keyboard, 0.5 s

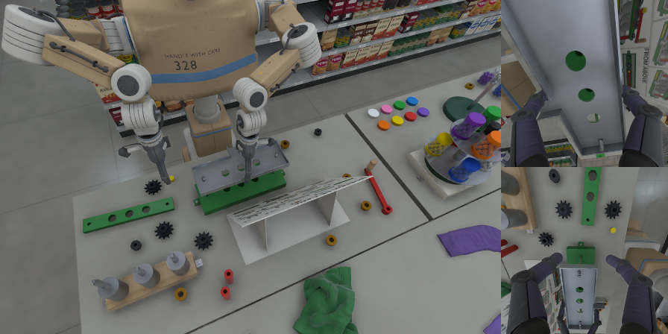R -237 687 430, 0 100 0, -35 0 94, 68, tips 0 -43 146, 0 42 147. L 4 783 514, -7 100 -1, 17 1 -99, 107, tips 0 62 147, 0 -61 147. Base. Camera 944, 3 84 54, 100 -3 0

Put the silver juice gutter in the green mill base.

L> f61 x15
